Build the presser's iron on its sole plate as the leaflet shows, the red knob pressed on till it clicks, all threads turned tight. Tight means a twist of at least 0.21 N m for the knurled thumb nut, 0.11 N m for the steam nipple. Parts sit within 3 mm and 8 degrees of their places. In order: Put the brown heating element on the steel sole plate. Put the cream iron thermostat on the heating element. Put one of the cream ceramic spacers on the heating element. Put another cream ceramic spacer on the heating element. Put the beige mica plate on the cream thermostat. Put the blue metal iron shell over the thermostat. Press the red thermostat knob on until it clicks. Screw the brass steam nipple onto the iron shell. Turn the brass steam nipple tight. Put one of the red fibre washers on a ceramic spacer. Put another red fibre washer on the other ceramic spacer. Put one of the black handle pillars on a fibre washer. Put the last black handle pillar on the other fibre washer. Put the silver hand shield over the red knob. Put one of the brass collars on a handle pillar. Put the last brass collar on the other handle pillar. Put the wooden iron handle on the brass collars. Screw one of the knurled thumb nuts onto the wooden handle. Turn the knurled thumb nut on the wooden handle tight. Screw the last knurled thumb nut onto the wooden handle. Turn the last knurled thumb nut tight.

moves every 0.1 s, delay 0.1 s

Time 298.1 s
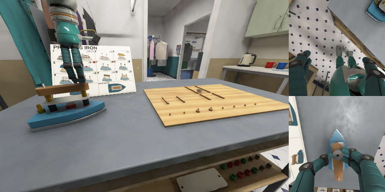C522 R447518332499600499537499407018t500482645i512518646m488517646e471452262 L432477233500600499561500579126t500575645i512426647m488426647e399449174 E448523

R500502500
R500500500m500494498
Rt500508497i500493498
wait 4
R501500500500520499500
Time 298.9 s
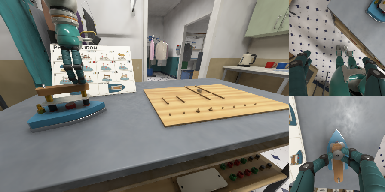C522 R447518332499600499537499407018t500483645i512518646m488517646e471452262 L432477233500600499562500579126t500575645i512426647m488426647e399449174 E448523

R501500500500541499500
R501500500500549499500m500494498
R501500500500549500500
R500500500500549500500e500501500
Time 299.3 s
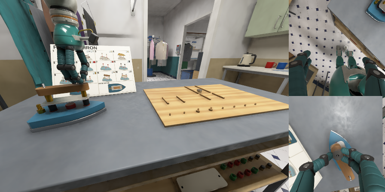C522 R447518332500600499481499402018t500482645i512518646m488517646e470454262 L432477233500600499562500579126t500575645i512426647m488426647e399449174 E448523

R500500500499549500500
R500500500499549499500
R500500499500549499500
R500500499500549499500
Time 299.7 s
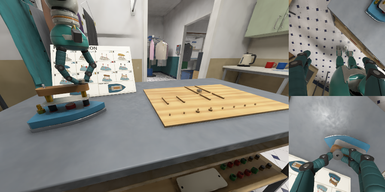C522 R447519332499600499426499433018t500482645i512518646m488517646e470455262 L432477233500600500562500579126t500575645i512426647m488426647e399449173 E448523

R499500500500549500500t500509497m500494498e500500500
R499500500500549500500
R499500500500549500500
R499500500499549500500t500511496i500493498m500494498
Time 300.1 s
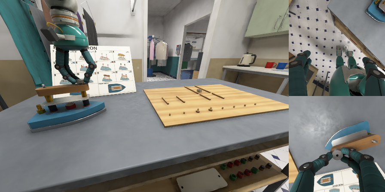C522 R448519332499600499400499499018t500482645i512518646m488516646e470456261 L432477233500600500562500579126t500575645i512426647m488426647e399449173 E448523

R499500500499549500500t500512495i500492497m500493497
R499500500500549499500t500513495
R498500500500546499500t500510496i500494498m500495498e500500499
R498500500500528500500t500503499i500498500m500498500
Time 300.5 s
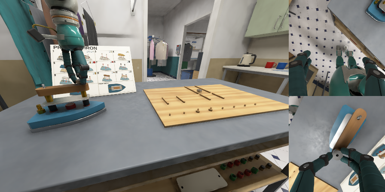C522 R448519332500600499431501573017t500482645i512517646m488516645e470458261 L432477233500600499562500579126t500575645i512426647m488426647e399449174 E448523

Rt500499500i500501500m500501500
R499499501t500498500i500503500m500503500
R499498501500498500500t500497500i500504500m500504500
R500497500500492500500t500497500i500505500m500505500
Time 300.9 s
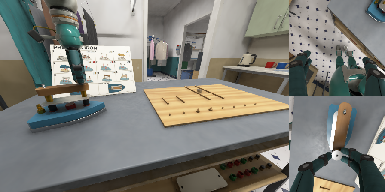C522 R447518332499600499444501583022t500479646i512519646m488517646e470457261 L432477233500600499562500579126t500575645i512426647m488426647e399449174 E448523

R500498500500483500500t500495499i500506500m500506500
R500499500500467500500t500496500m500505501
R501500501501453501500m500504501
R501500501501446501500e500495500
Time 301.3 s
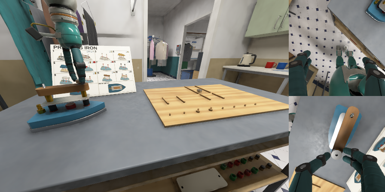C522 R447517332500600499424500564032t500474645i512524646m488523646e470457261 L432477233500600500562500579126t500575645i512426647m488426647e399449174 E448523

R500500500500445500500
R499499500500445500500
R500500500500445501500
R500500501500445501500
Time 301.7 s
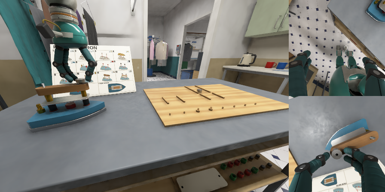C522 R447517332500600499401499489034t500474646i512525646m488525647e470455261 L432477233500600499561500579126t500575645i512426647m488426647e399448174 E448523

R500500501501445501500e501495501
R500500500501445501500
R500500500500445500500
R500501500500445500500
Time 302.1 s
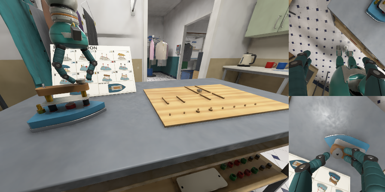C522 R447517332499600499441499420034t500473646i512525646m488525647e471454261 L432477233500600500562500579126t500575645i512426647m488426647e399448173 E448523

R499500500500445501500e501494500
R499499500501445501500
R500499500501445501500
R500500500500445501500
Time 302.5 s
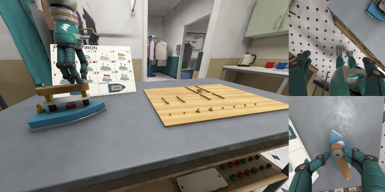C522 R447517332499600499519499402034t500473646i512525646m488525647e471452262 L432477233500600499562500579126t500575645i512426647m488426647e399449174 E448523

R499500500500445500500e501494501
R499500500501445500500
R500500499501445501500
R500500499500445501500
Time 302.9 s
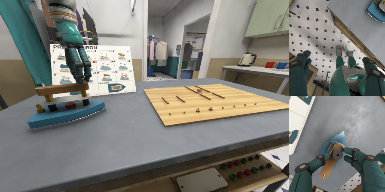C522 R447517332500600499585500447034t500473646i512525646m488525647e471450262 L432477233500600499561500579126t500575645i512426647m488426647e399449174 E448523

R500500499500445501500
R500500500500445501500e502492501
R500500500501446500500
R500499500501446500500
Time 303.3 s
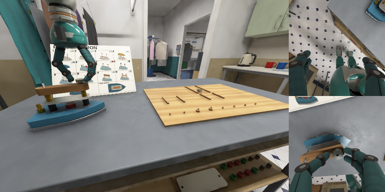C522 R447517332499600499596501526034t500473646i512525646m488525647e471448263 L432477233500600499562500579126t500575645i512426647m488426647e399448174 E448523

R500500499500445501500
R501500500500445501500
R501500500500449501500e503491502
R500500500500468500500
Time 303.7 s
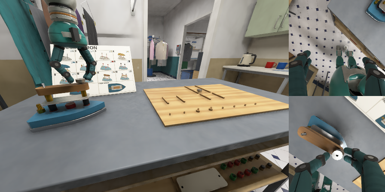C522 R447517332499600499538501592034t500473646i512525646m488525647e472444263 L432477233500600499561500579126t500575645i512426647m488426647e399448174 E448523

R500499500500488500500
hold
hold
hold
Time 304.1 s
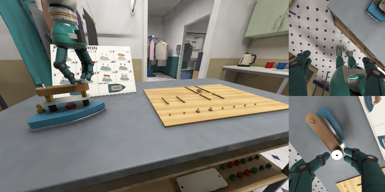C522 R447517332499600499520501598034t500473646i512525646m488525647e472444264 L432477233500600499562500579126t500575645i512426647m488426647e399449174 E448523

R500500500
R500501500t500509500i500493500m500492500
R500502499t500502499i500499500m500499500
R500502499t500506498i500496499m500495499
R500501499500501500500t500505500i500496500m500495500
Rt500504500m500495500
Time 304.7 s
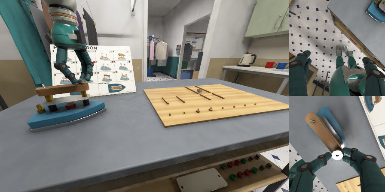C522 R447518331499600499520501598027t500478645i512522646m488521646e472444263 L432477233500600499562500579126t500575645i512426647m488426647e399449174 E448523

Rt500500501i500497501m500496500
R500500501500512500500t500497500i500496500m500501500
R500501501500533500500t500501500i500498500m500499500
R500501500500547499500t500507498i500498499m500496499
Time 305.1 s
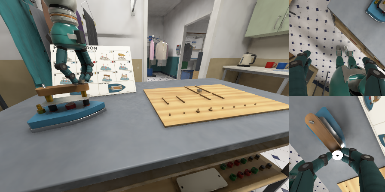C522 R447518332499600499534501594022t500479645i512517646m488519647e472445263 L432477233500600499562500579126t500575645i512426647m488426647e399449174 E448523

R500500500500552499500t500511497i500495498m500492498
R500500500500552499500t500511496i500493497m500491497
R500500501500552500500t500509497i500494498m500492497e499503500
R500500501499552500500
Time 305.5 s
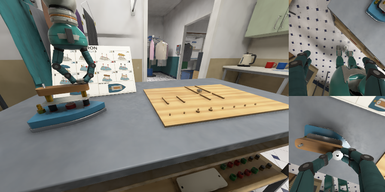C522 R447518332500600499585501553019t500481645i512517646m488518647e472448262 L432477233500600499562500579126t500575645i512426647m488426647e399449174 E448523

R500500500499553499500
R500500500500552499500
R500500500500552499500t500509497i500494498
R501500500500552500500
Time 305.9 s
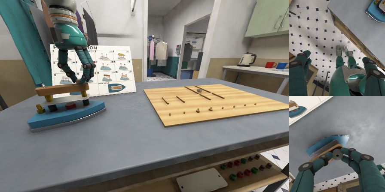C522 R447518332499600499598500478019t500481645i512517646m488518647e471450262 L432477233500600499562500579126t500575645i512426647m488426647e399449174 E448523

R501500500499552500500e500502500
R500500500499552499500m500493498
R500500500499552499500t500510496m500492497
R500500499500553499500t500509497i500495498m500493498
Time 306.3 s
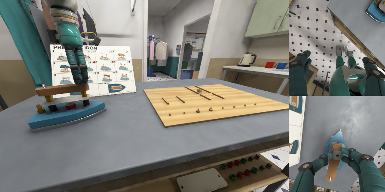C522 R447518332499600499554499416019t500481645i512517646m488518646e471452262 L432477233500600500562500579126t500575645i512426647m488426647e399449173 E448523

R500499499500553499500e499502499
R500499499500552499500i500494498m500492497
R500500499499552500500t500511496i500493498m500491497
R500500499499552500500t500512496i500492498m500490497
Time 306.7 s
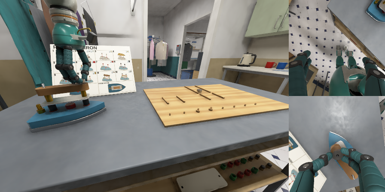C522 R447518332500600499478499402019t500481645i512517646m488518647e470454261 L432477233500600499561500579126t500575645i512426647m488426647e399449174 E448523

R500499499500552499500t500513495i500492497e500501500
R500499499500552499500
R499500500500552500500t500511496i500493498m500491497
R499500500500552500500t500513495i500492497m500490496
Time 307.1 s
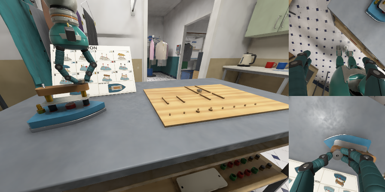C522 R448518332500600499416499446019t500481645i512517646m488517647e470455261 L432477233500600500562500579126t500575645i512426647m488426647e399448173 E448523

R499499500499552500500
R499500500499552500500e500500501
R499499500500553499500
R500499500500553499500
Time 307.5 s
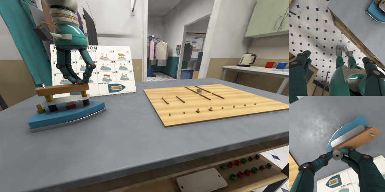C522 R448518332499600499402499520018t500481645i512516646m488517646e470457261 L432477233500600499561500579126t500575645i512426647m488426647e399449174 E448523

R500499500500552500500
R500499500500540500500t500506498i500496499m500495499
R500499500500519500500t500499500i500499500m500499500
Rt500498500i500501500m500501500
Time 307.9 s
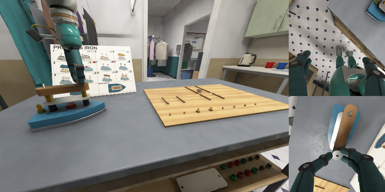C522 R448518331499600499442500581019t500481645i512517646m488518647e470458260 L432477233500600499562500579126t500575645i512426647m488426647e399449174 E448523

R500498501t500498500i500503500m500503500
R500498501500496500500t500497500i500504500m500504500
R500498500500488500500t500495500i500506500m500506500e500495501
R500498500500475500500t500495500i500506500
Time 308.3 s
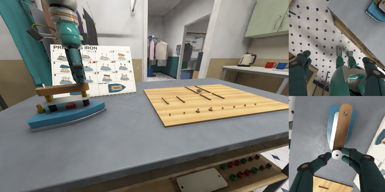C522 R447518332499600499441500581025t500478646i512519646m488520647e470458261 L432477233500600500562500579126t500575645i512426647m488426647e399449174 E448523

R501499500500459500500t500497500
R500499500500449500500
R500500500500446501500e501496500
R500501500500445501500
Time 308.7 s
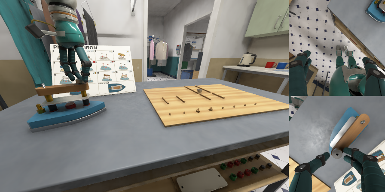C522 R447517332500600499404500528034t500473646i512525646m488525647e470456261 L432477233500600499562500579126t500575645i512426647m488426647e399448174 E448523

R500500501501445501500
R500501501501445500500e500496501
R500500500500445500500
R500499500500445501500
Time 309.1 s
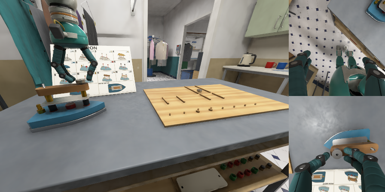C522 R447517332499600499409499458035t500473646i512525646m488525647e470455261 L432477233500600499562500579126t500575645i512426647m488426647e399449174 E448523

R500499500500445501500
R500500500500445501500
R499500500501445501500e501494501
R499500500501445501500
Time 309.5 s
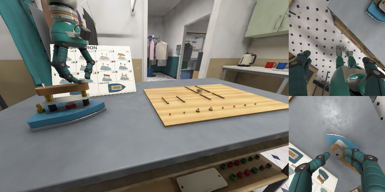C522 R447517332499600499469498405035t500473646i512525646m488525647e470453262 L432477233500600500562500579126t500575645i512426647m488426647e399448174 E448523

R500500500501445500500
R500500500500445500500
R499500500500445501500
R499500500500445501500e501494502
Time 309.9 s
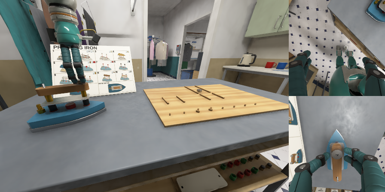C522 R447517332500600499549499413035t500473646i512525646m488525647e471452262 L432477233500600499561500579126t500575645i512426647m488426647e399449174 E448523

R500500499501445501500
R500499500501445501500
R500500499501445500500e501493501
R500500500500445500500
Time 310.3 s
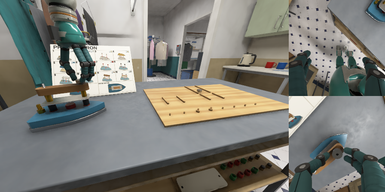C522 R447517332499600499597501477035t500473646i512525646m488525647e471450262 L432477233500600499562500579126t500575645i512426647m488426647e399449174 E448523

R500500500500445501500
R500500500500445501500
R501500499501445501500
R500500499501445501500
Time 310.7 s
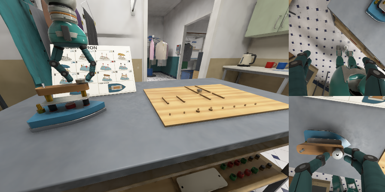C522 R447517332499600499577501564035t500473646i512525646m488525647e472446262 L432477233500600499562500579126t500575645i512426647m488426647e399448174 E448523

R500500500500445500500e503491502
R500500500500458500500
R500499500500480501500
R501500500500495500500
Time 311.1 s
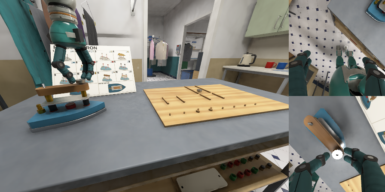C522 R447517332499600499523501597035t500473646i512525646m488525647e473444263 L432477233500600500562500579126t500575645i512426647m488426647e399448174 E448523

R500500500
R500500500500500500500
hold
R500500500
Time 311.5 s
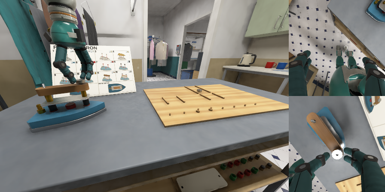C522 R447517332499600499518501598035t500473646i512525646m488525647e473444263 L432477233500600499561500579126t500575645i512426647m488426647e399449174 E448523

R500501500t500509500i500492500m500494500
R500504499t500511500i500489500
R500504499500501500500t500506500i500494500m500494500
Rt500500499i500495500m500494500
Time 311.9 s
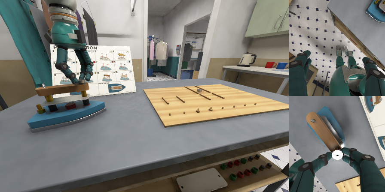C522 R447518331499600499518501598022t500481646i512518647m488520647e473444263 L432477233500600499562500579126t500575645i512426647m488426647e399449174 E448523

Rt500504498i500498499m500498499
R500501500500501500500t500509497i500495498m500495498
R500501500500512500500t500514496i500492497m500493497
R500500500500533500500t500511497i500493498m500494498
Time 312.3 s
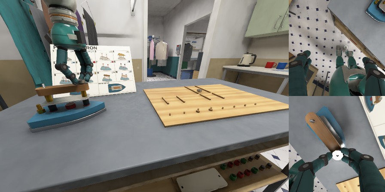C522 R447518331499600499522501598019t500481645i512517646m488519647e472444263 L432477233500600499562500579126t500575645i512426647m488426647e399449174 E448523

R500500500499547499500
R500500501499552499500m500493498
R500500501500552499500t500511496i500492497m500492497
R501500500500552499500t500512495i500491497m500491497
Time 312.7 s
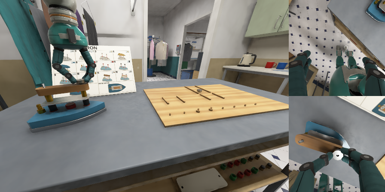C522 R447518331499600499584501554019t500482645i512517646m488519647e472448262 L432477233500600499562500579126t500575645i512426647m488426647e399449174 E448523

R501500500500552500500t500513495m500490497e499503499
R501500500499553500500i500491497
R501500500499553499500
R501500500499552499500
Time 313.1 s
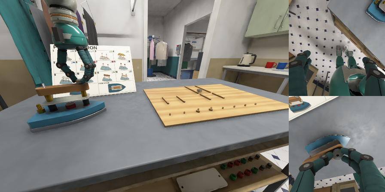C522 R447518332499600499598501479018t500482645i512516646m488518646e471450262 L432477233500600499562500579126t500575645i512426647m488426647e399449174 E448523

R501500499500552499500
R501500499500552499500e500502498
R501500499499552499500
R501500499499553500500
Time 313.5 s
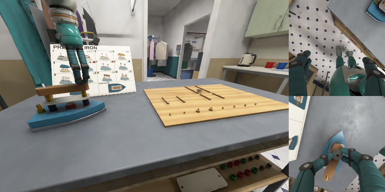C522 R447518332499600499555500416018t500482645i512516646m488518647e471451262 L432477233500600500562500579126t500575645i512426647m488426647e399448173 E448523

R501500499500553499500
R500500499499552499500
R500500499499552499500
R500500498500552500500e499501500
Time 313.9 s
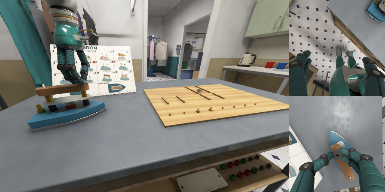C522 R448518332499600499489499401018t500482645i512516646m488518647e471454262 L432477233500600499561500579126t500575645i512426647m488426647e399449174 E448523

R500500498500552500500
R500500499499552500500
R500500499499552499500
R499500499499553499500
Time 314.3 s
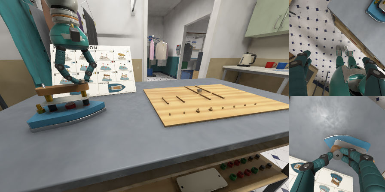C522 R448518332499600499422499437018t500482645i512516646m488518647e470455261 L432477233500600499562500579126t500575645i512426647m488426647e399449174 E448523

R499500499500553500500t500512496i500492498m500492497e500501499
R499500499500552500500t500513495i500491497m500491497
R499500499500552500500
R499500499499552499500
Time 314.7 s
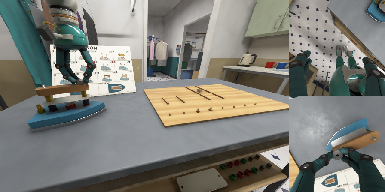C522 R448518332499600499402499520018t500482645i512516646m488518647e470457261 L432477233500600500561500579126t500575645i512426647m488426647e399449173 E448523

R499500500499552499500t500512495i500492497m500492497e500501500
R499500500500552500500t500513495m500491497
R499500500500541500500t500507498i500496499m500495499
R500500500500520500500t500501500i500500501m500500501
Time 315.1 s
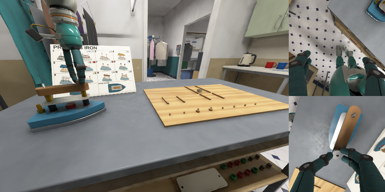C522 R448518331499600499435500576018t500482645i512516646m488518646e470457261 L432477233500600499562500579126t500575645i512426647m488426647e399449174 E448523

R500499500t500499500i500501500m500502500
R500499500t500497500i500503500m500503500
R500498500500495500500t500496499i500504499m500504499
R500497500500488500500t500493500i500507500m500506500
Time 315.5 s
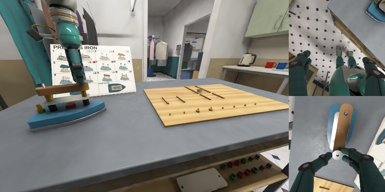C522 R447518331499600499442500582023t500479646i512519647m488521647e470457260 L432477233500600499562500579126t500575645i512426647m488426647e399449174 E448523

R500498501500475500500i500506500m500504500
R500499501500459500500e501495501
R501500501500449501500t500499500
R500500500500445501500
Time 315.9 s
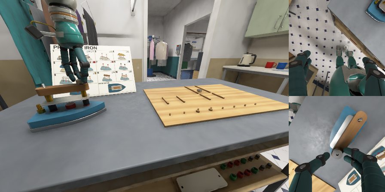C522 R447517331499600499412500547034t500473646i512525647m488525647e470456261 L432477233500600500561500579126t500575645i512426647m488426647e399449174 E448523

R500501500501445501500
R500500500501445501500e500495500
R500500500500445500500
R500500501500445500500
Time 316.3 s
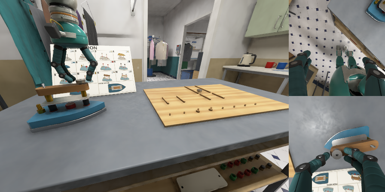C522 R448517332499600499409499458034t500474646i512525647m488525647e470454261 L432477233500600499561500579126t500575645i512426647m488426647e399449174 E448523

R500499501501445501500
R500500500501445501500e501495500
R499500499500445500500
R499500500500445500500
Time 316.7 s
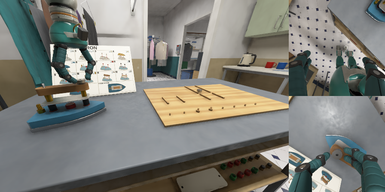C522 R447517332499600499470499405034t500474646i512525647m488525647e471453261 L432477233500600500562500579126t500575645i512426647m488426647e399448174 E448523

R500501500500445501500
R500500501500445501500e501494501
R499499500501445501500
R499500500501445501500
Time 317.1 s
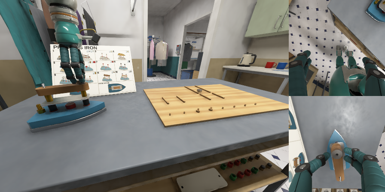C522 R447517332499600499549499413034t500474646i512525647m488525647e471451262 L432477233500600499562500579126t500575645i512426647m488426647e399449174 E448523

R500500500501445501500
R500500500500445500500e502493500
R500500499500445500500
R500499499500445501500
